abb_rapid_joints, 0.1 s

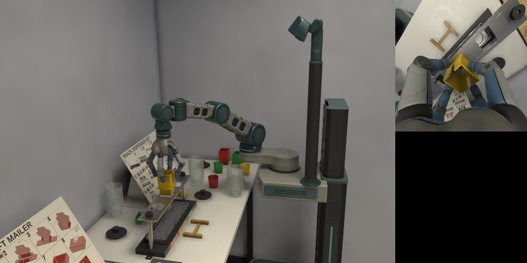R joints 2 -57 49 38 1 93 55, 521 405 248, 0 0 -100, 100 -2 0, 71, tips 0 -45 157, 36 0 163, 0 45 157, -36 0 163. Torso joints 583. Base. Camera -6 1796 851, 26 -93 -28, -97 -26 -4
MoveAbsJ [2.4,-56.9,49.1,37.8,0.9,92.9,54.7], vmax, fine, tool0;
g_MoveTo 70.9;
Set_thumb [0.0,-44.9,157.3];
Set_index [35.6,0.0,162.8];
Set_middle [0.0,45.0,157.2];
Set_ring [-35.6,0.0,162.6];
Set_torso [582.6];
Set_base [0.0,0.0,0.0];

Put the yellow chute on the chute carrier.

MoveAbsJ [2.3,-57.0,48.9,38.8,1.7,92.2,54.0], vmax, fine, tool0;
Set_thumb [0.0,-45.4,158.1];
Set_index [28.9,0.0,161.3];
Set_middle [0.0,45.2,156.9];
Set_ring [-28.8,0.0,161.1];
